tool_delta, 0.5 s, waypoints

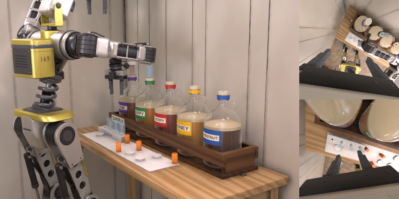R -179 340 2061, 1 100 2, 89 0 -45, 51. L -280 -82 2163, -1 100 0, 77 0 -64, 110. Base. Camera 589, 0 18 98, 100 1 0

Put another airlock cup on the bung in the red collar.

R504449628500497492500 L500500500 B500500500
